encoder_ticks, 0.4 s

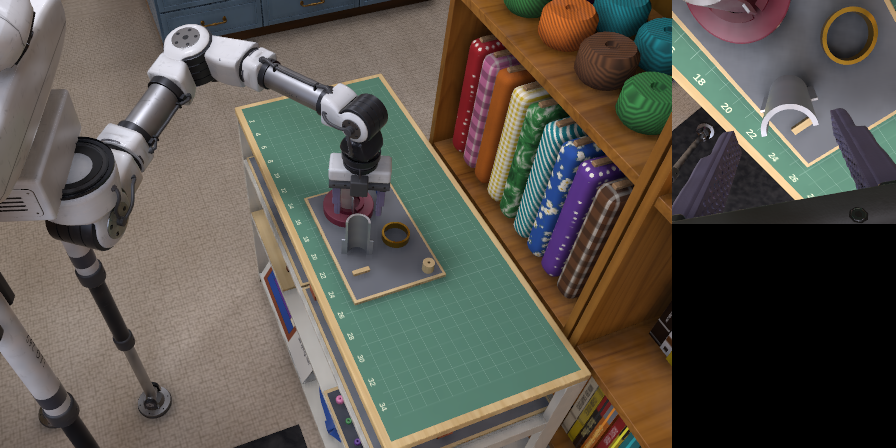R joints -70 101 86 109 -102 -91 58, 692 116 143, -1 1 -100, 99 -13 -1, 68. Torso joints 547. Camera 588 -737 1093, 5 65 -76, 100 -6 1
1254,3198,3026,3292,891,1017,2704,68,547

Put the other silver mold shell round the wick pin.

1254,3190,3033,3293,899,1022,2701,64,547
